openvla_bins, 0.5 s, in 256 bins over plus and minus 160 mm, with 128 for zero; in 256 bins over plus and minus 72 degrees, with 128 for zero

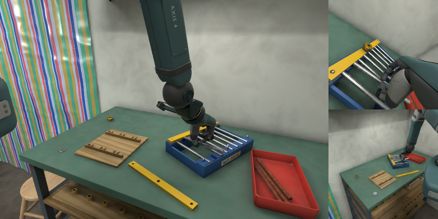R 123 115 641, 4 92 39, 80 -26 54, 0, tips 17 36 107, 20 55 109, 6 45 62. Base. Camera 393, 0 -93 -36

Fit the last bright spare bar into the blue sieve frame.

128 139 133 128 128 129 0 129 128 128 128 128 128 128 128 128 128 128 128
